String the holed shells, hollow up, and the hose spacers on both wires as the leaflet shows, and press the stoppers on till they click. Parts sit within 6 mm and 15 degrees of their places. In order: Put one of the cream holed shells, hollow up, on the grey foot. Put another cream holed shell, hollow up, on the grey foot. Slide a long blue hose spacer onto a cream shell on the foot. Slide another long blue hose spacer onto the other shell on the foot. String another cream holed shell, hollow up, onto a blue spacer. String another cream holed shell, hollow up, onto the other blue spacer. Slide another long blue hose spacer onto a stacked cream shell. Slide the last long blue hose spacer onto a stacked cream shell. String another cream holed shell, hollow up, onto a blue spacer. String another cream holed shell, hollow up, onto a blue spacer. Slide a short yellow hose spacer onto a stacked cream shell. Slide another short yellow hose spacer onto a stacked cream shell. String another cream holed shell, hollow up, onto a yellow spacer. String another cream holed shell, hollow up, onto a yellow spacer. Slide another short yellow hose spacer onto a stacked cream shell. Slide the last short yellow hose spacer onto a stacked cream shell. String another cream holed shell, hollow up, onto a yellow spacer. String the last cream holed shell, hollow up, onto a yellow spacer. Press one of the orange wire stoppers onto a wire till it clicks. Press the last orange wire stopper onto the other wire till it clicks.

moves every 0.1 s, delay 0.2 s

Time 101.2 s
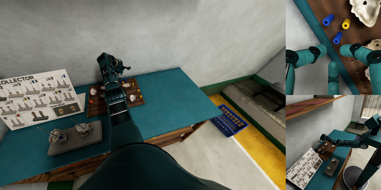C550 R455625409491595530436517425025t500479653i518510652m482510652e473587319

hold
hold
hold
hold
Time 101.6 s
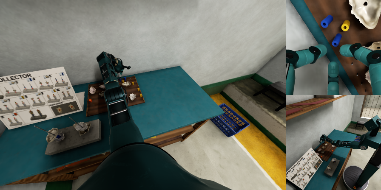C550 R455625409491595530436517425025t500479653i518510652m482510652e473588319

hold
R500509503501500501500
R499517506502500501500
R499519505502500501500
R498515503502500501500
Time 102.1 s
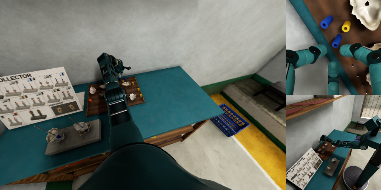C550 R455626409491595530436517425025t500479653i518510652m482510652e473588319

R499517501
R500518500t500503500i498499500m502499500
R500514500t500505500i496498500m504498500
R500508500t500505500
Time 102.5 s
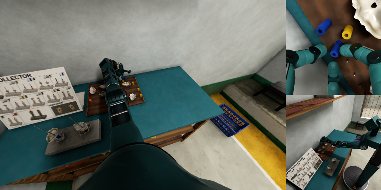C550 R454635411490594532436518426025t500479653i518510652m482510652e474590318

Rt500505500i496498500m504498500
Rt500505500i496498500m504498500
R500496500t500505500i496498500m504498500
R500492500t500506500i496497500m504498500
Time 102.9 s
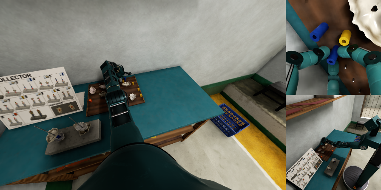C550 R454638411490594532436518426014t500486653i514508652m486508652e474591318

R500486500t500504498i495497497m505497497
R500482500t500509494i487493492m513493492
R500477500t500514490i481489487m520489486
R501477500t500515491m520488486
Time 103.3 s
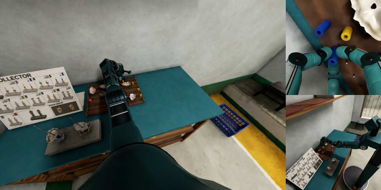C550 R454634411490594532436519426009t500489653i511507652m487507653e474591318

R500485500t500514492
R500495500m520489487
hold
Rt500513493
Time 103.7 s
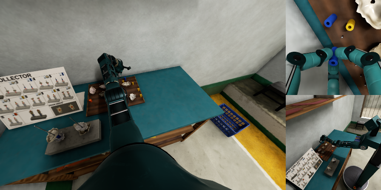C550 R454626411490594532436519426007t500490651i510506651m488507652e473588319

hold
R500498500
R500493500e500495500
R500488500e500489500
R500483500e500484499
R500479500e500481500
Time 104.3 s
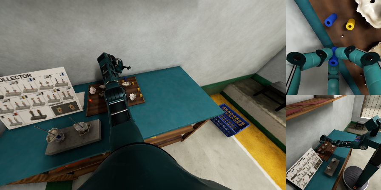C550 R454625411490594532436518426007t500490651i510506651m488507652e473587319

R500478500e500481500
R500482500i482491489e500483500
R500484500i482491489e500484499
R500483500i482491489e500483499
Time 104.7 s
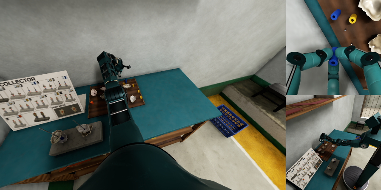C550 R454624411490594532436519426007t500490651i510506651m488507652e473586319

R500482500i482492489e500482499
R500481500i482492489e500481499
R500481500i482492489e500482499
R500483500i482492489e500483499
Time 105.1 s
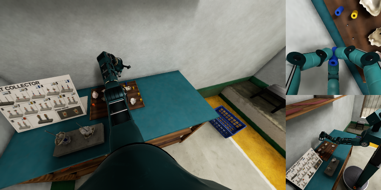C550 R454624411490594532436518426007t500490651i510506651m488507652e473587319

R500483500i482492489e500483499
R500482500i482492489e500482499
R500482500i482492489e500482500
R500483500i482492488e500483499
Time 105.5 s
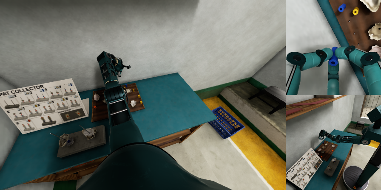C550 R454624411490594532436519426007t500490651i510506651m488507652e473587319

R501483500t499513493i482492488e500483499
R500480500t499513493i482492489e500481500
R500481500t499513493i482493489m520488486e500482500
R500484500t499513493i482493489e500484499
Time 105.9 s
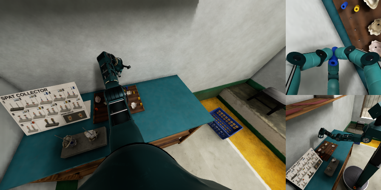C550 R454624411490594532436519426007t500490651i510506651m488507652e473587319

R500484500t499513493i482493489e500484499
R500483500t499513493i482493489e500483499
R500483500t499513493i482493489e500483499
R500482500t499513493i482493489e500483499
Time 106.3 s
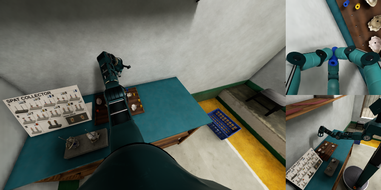C550 R454624411490594532436519426007t500490651i510506651m488507652e473587319

R500483500t499513493i482493489e500483499
R500483500t499513493i482493489m520488486e500483499
R500483500t499513493i482493489m520488486e500483499
R500484500t499513493i482493489m520488486e500484499
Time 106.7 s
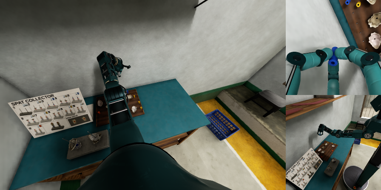C550 R454623411490594532436519426007t500490651i510506651m488507652e473586319

R500484500t499513493i482494489m520488486e500484499
R500483500t499513493i482494489m520488486e500483499
R500485500t499513493i482494489m520488486e500484499
R500489500t499513493i482494489m520488486e500486499
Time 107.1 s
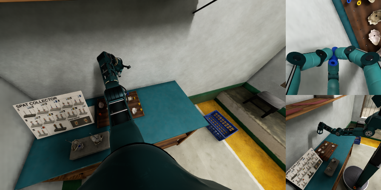C550 R454624411490594532436519426007t500490651i510506651m488507652e473587319

R501495500t499513493i482494489m520488486e500492499
Rt499513493i482494489m520488486e500497498
Rt499513493i482494489m520488486
R500499500t499512493i482494489m520487486
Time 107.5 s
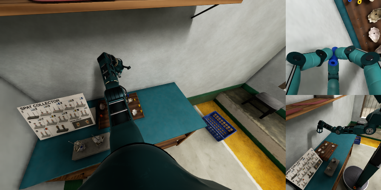C550 R454625411490594532436519426007t500490651i510506651m488507652e473587319

Rt499512494i482494490
Rt499512494i482494490m520487486
R498498492500498499500t499513494i482494490m520487486
R495496480499495499500t499513493i482494490m520487486
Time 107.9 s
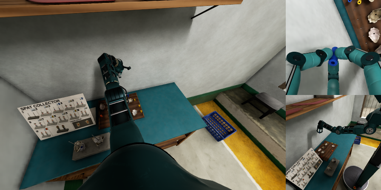C550 R454626411490594532436518426007t500490652i510506651m488507652e473588319

R491497467498492499500t499513493i482494490m520487486
R489498458498490498500t499513493i482494490m520487486
R488500453498488498500t499513493i482494490m520487486
R488502450497487498500t499513493i482494490m520487486
